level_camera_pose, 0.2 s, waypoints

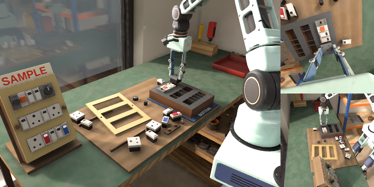R 182 489 1085, 0 100 0, -71 0 70, 43. Base. Camera 611, 1 49 87, 100 -2 0
R546622521500600500429500570043 B500500500

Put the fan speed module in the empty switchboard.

R545626521500600500429500570035
